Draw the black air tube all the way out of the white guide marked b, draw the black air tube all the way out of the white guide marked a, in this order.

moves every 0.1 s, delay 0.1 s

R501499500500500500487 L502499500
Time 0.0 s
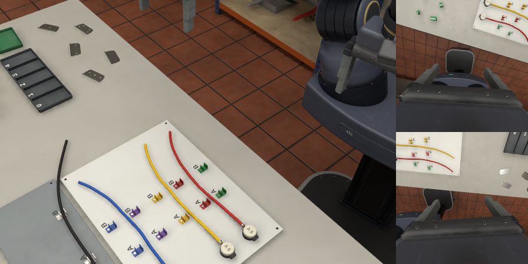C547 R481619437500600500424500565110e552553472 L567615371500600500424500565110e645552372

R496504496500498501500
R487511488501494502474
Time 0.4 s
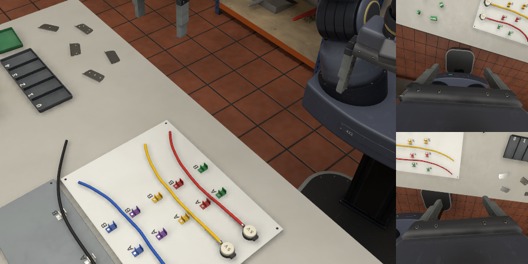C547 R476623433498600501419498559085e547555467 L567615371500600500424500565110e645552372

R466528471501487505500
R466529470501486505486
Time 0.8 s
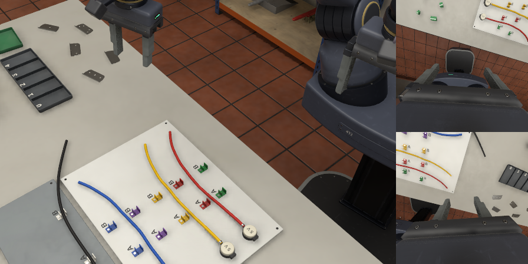C547 R461636420492600502409492542057e535562454 L567615371500600500424500565110e645552372

R466530470501487505500
R466530471501486505486
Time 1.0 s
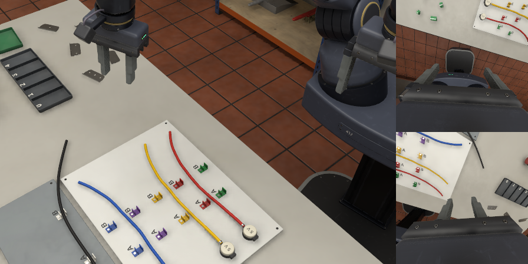C547 R454642414489599502406489532045e529567448 L567615371500600500424500565110e645552372

R466531473501487505500
R467533472501487505487
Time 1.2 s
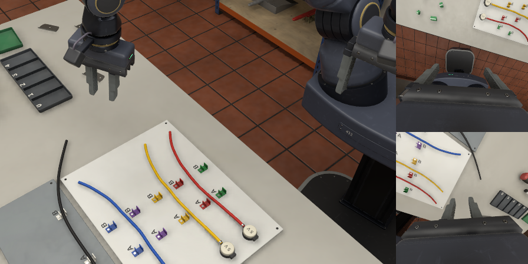C547 R448647409486599501404486525031e526571446 L567615371500600500424500565110e645552372

R467535473501486505500
R468535475501486505500
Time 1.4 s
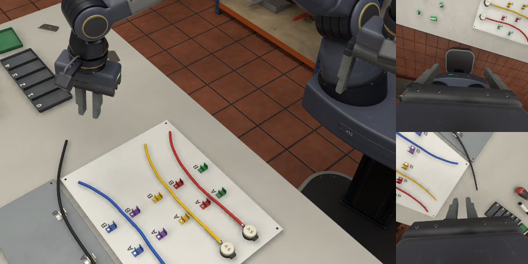C547 R439657402483598501402483513018e518583438 L567615371500600500424500565110e645552372

R469537477501486506500
R472540480501486506500
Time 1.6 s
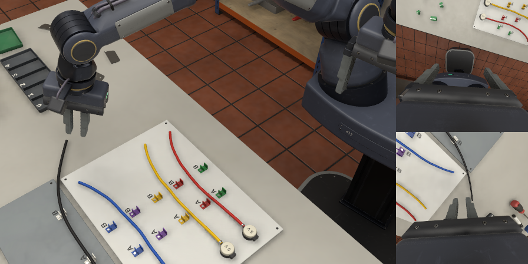C547 R434663398480598500402480506018e515587436 L567615371500600500424500565110e645552372

R478536485501487505500
R485528492500491504500
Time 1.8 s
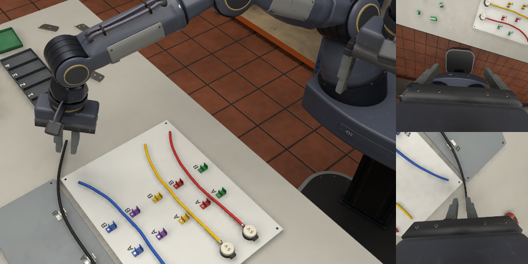C547 R427673393476597498403476493018e509601431 L567615371500600500424500565110e645552372

R493516496500495502500
R499506499500498501500
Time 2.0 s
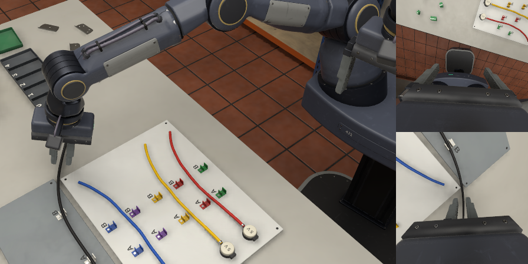C547 R425678392475597497404475489018e508605430 L567615371500600500424500565110e645552372

hold
hold
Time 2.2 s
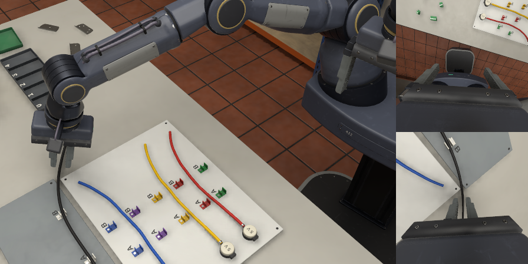C547 R425678392475597497404474489018e508605430 L567615371500600500424500565110e645552372

R501498500
hold
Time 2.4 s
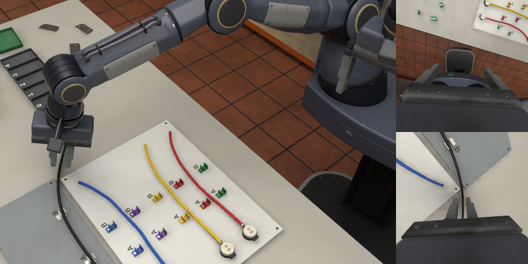C547 R425678392474597497404474489018e508605430 L567615371500600500424500565110e645552372

R500502501
R498508501
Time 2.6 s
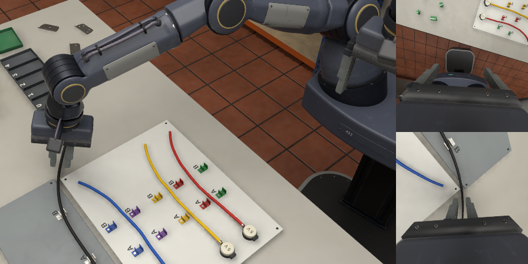C547 R425678392475597497404474489018e508606430 L567615371500600500424500565110e645552372

R497511501
R498510500
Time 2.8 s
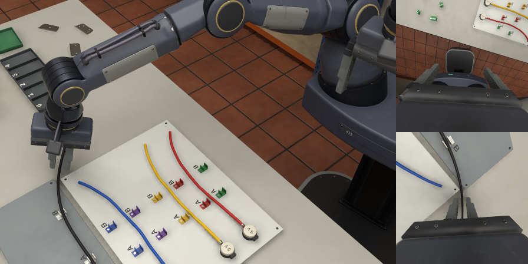C547 R424680392475597497404474489018e508607430 L567615371500600500424500565110e645552372

R499507500
R500503500
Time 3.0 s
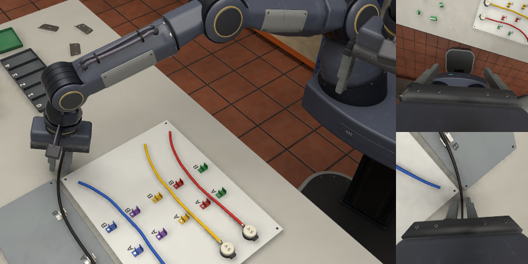C547 R423683392475597497404474489018e507610430 L567615371500600500424500565110e645552372

R500501500
hold
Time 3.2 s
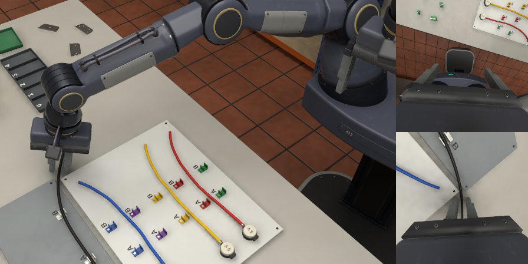C547 R423683392475597497404474489019e507611430 L567615371500600500424500565110e645552372

R501501500
R501501500500500501481
